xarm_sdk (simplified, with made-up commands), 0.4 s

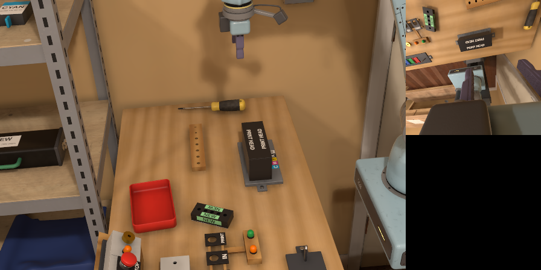R 485 -85 1187, 0 0 -100, 2 -100 0, 72. Base. Camera 592 1047 1755, -1 -82 -57, -100 5 -7
arm.set_servo_cartesian([485.2, -85.3, 1186.7, 179.9, -0.1, 1.3])
arm.set_gripper_position(850)
base.move(0.0, 0.0, 0.0)

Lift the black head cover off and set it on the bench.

arm.set_servo_cartesian([482.0, -96.5, 1142.9, 178.9, 1.2, 17.0])
base.move(0.0, -0.1, 0.0)
